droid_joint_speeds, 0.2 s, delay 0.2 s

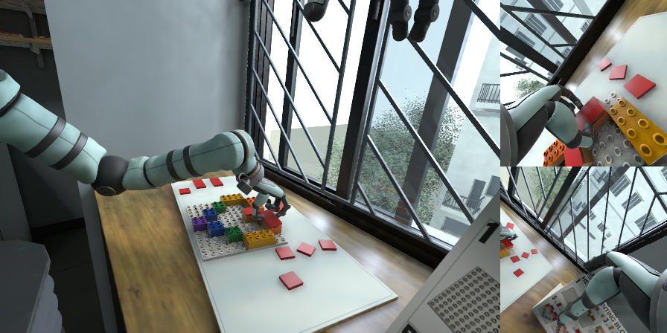R joints 128 79 -79 118 -119 102 -142, 469 -171 402, 0 0 -100, 100 0 0, 81, tips 13 -10 103, 18 89 104, 3 90 105. L joints 47 21 -24 90 45 -96 59, 606 124 37, -1 1 -100, -99 10 1, 17, tips 14 -19 90, 15 -60 92, 5 -37 54. Torso joints 188. Camera 296 -316 356, 47 82 -33, 88 -48 5

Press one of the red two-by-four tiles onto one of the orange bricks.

[0.00, 0.00, 0.00, 0.00, 0.00, 0.00, 0.00, 0.00, 0.000, 0.000, 0.000, 0.000, 0.000, 0.000, 0.000, 0.000, 0.000, 0.05, 0.05, -0.02, 0.06, 0.10, -0.10, 0.09, 0.82, 0.005, -0.023, 0.000, 0.000, 0.027, 0.000, 0.000, 0.000, 0.045, -0.001]
